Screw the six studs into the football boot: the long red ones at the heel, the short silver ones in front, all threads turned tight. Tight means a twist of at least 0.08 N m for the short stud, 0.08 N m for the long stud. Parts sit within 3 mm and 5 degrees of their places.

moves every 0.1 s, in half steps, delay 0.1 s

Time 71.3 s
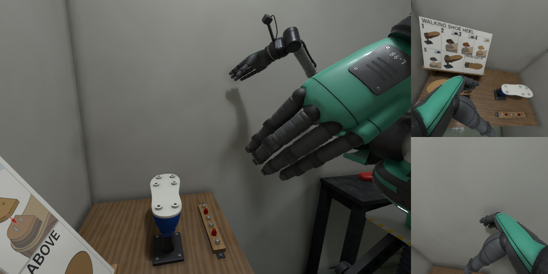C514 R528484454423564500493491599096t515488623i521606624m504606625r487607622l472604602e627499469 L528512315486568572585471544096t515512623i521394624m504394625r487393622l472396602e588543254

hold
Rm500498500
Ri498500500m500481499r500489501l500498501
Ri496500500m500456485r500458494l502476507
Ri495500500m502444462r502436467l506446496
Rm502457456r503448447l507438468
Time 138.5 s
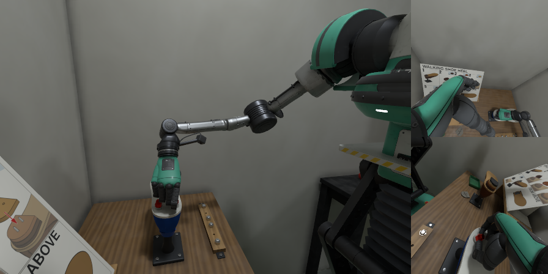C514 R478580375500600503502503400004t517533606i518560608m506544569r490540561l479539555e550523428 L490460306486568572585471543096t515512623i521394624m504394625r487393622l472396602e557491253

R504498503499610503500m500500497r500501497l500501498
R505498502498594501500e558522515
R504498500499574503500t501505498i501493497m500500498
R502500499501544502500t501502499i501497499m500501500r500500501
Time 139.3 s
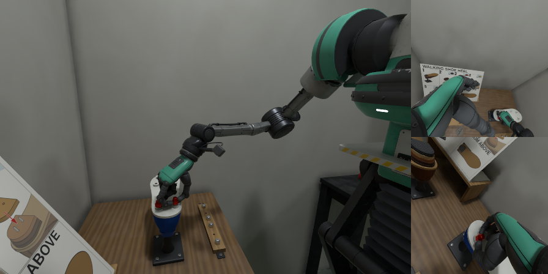C514 R478580375500600501422500437005t517532607i518562608m506544565r491540559l479539553e567529436 L490460306486568572585471543096t515512623i521394624m504394625r487393622l472396602e557491253

R499500498500406500500t500495501i500504499m500500501r500500501
R497500499500394500500t500497500i499505499m500500504r500500503l500500503
R498498496499388498500i499504499m500500506
R500498496499384498500i499502500m500500506l501499503
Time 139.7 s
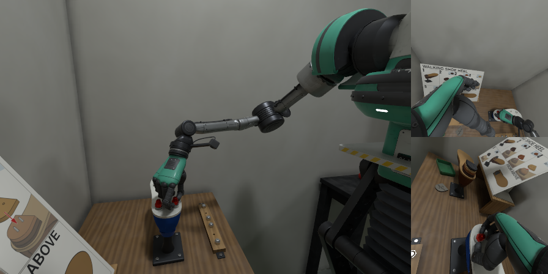C514 R478581376499600502476502403012t517528607i518566608m506544567r491540560l479539554e556523434 L490460306486568572585471543096t515512623i521394624m504394625r487393622l472396602e557491253

R500498496497382499500i500500501m500500504r500500502l500500502
R500498496499382498500m500500503
R502496495501382497500r499501504l500501503
R503496496502396499500t501505501i501495500
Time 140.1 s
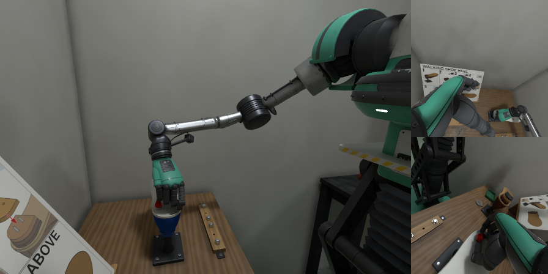C514 R478581375499600501558502419013t517528606i517567608m506543573r491540563l479539557e538517416 L490460306486568572585471544096t515512623i521394624m504394625r487393622l472396602e557491253

R502494499502418499500i501494500
R503496501502448499500t500504500r500500501
R502498499502476499500i500494500
R501500502t500499499i500499499
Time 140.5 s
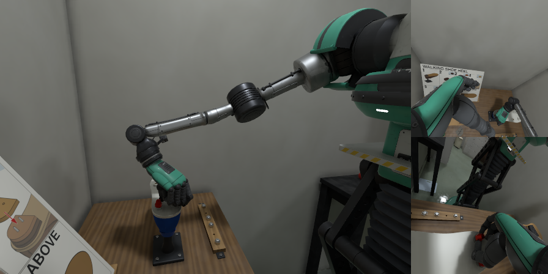C514 R478580375499600501594501466006t518532607i518562608m506543574r490540566l479539559e530509400 L490460305486568572585471543096t515512623i521394624m504394625r487393622l472396602e557491253

Ri500497498m500500499r500500499
Rt500503498i501495497m500500497r500500497l500500497
R500498500500518500500t500505497i501492496l501500497
R499498498500544500500m500500497r500500497
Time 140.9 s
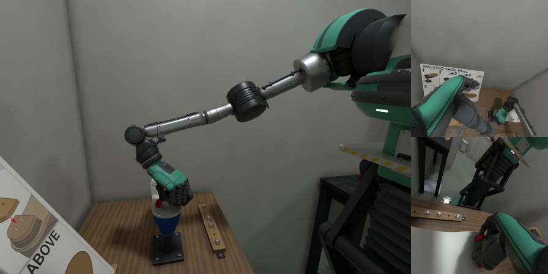C514 R478580375499600501595501469006t518531606i518561608m506544573r490540565l479539559e529508399 L490460306486568572585471543096t515512623i521394624m504394625r487393622l472396602e557491253

R498500501500572500500t501506498i502491497m500500497r500500497l501501498
R496500502500598500500t501506498m500500497l501500498
R497498504500612500500m500500497r500500497l500500498
R498500505501616502500i501492496m500500497r500500497l500500498
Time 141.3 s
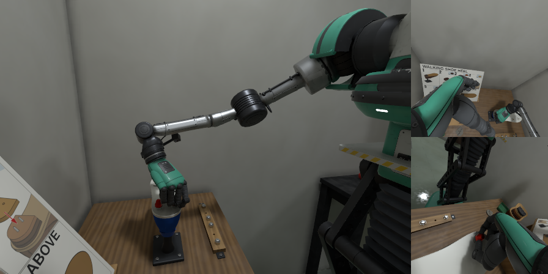C514 R478580375499600502568502427004t518533606i519560608m506544569r490540561l479540555e535515412 L490460306486568572585471543096t515512623i521394624m504394625r487393622l472396602e557491253

R500500504499616503500m500500497l500500498e586536594
R500500504499616503500t501506497m500500497r500501497l500501498
R503500505498614501500
R504500503498612501500m500501498l500501498e580530538
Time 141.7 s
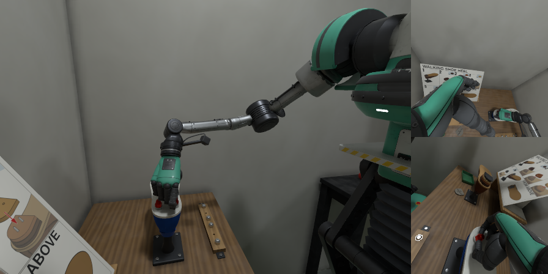C514 R478580375500600503489503401003t518533606i519559608m506544565r490540558l479540553e553523431 L490460306486568572585471543096t515512623i521394624m504394625r487393622l472396602e557491253

R504500503499600503500e570538509
R503500501499582503500m500501498r500501499l500501499
R501500502501556502500t500503499i500495498m500500499
Rt500500499i500499500m500499501r500500501l500500501
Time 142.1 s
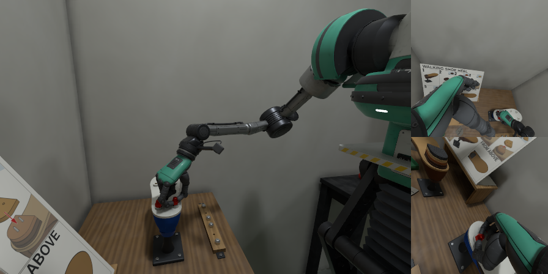C514 R478580376500600501425501434004t518533606i519560608m506545563r490541557l478541551e567529435 L490460306486568572585471543096t515512623i521394624m504394625r487393622l472396602e557491253

R500500500503492501500t500499500i500501500r500499501
R500500500500462500500t500498500i500502500
R499502498500434500500t500497500i500502499
R499500498500410500500t500497501i500502499e447476491
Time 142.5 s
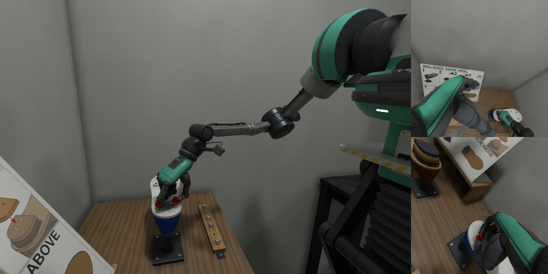C514 R478580376500600501426501432006t518532606i518562609m506544564r490541557l478541552e567529436 L490460306486568572585471543096t515512623i521394624m504394625r487393622l472396602e557491253

R499500498499394498500t500495500i500505499m500500504r500500502l501499502
R500500496499388498500t499498500i499505499m500500506r500500504l501499504
R500498496499386498500m500500506l500500504
R500498496499386498500i500501500m500500506r499501504l500500503
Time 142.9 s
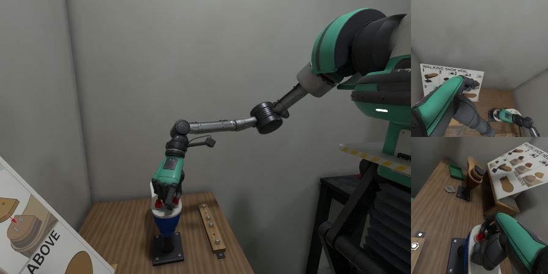C514 R478581376500600502490502400013t518527606i518567608m506543567r491541559l479540554e553524430 L490460306486568572585471543096t515512623i521394624m504394625r487393622l472396602e557491253

R502498495499386498500i500499500r499500503
R503498496499386498500m500500503r500500503l500500502
R503496496500394500500r500499503l501499503
R501496497502414499500t501503499i500498499r500500502l501499502
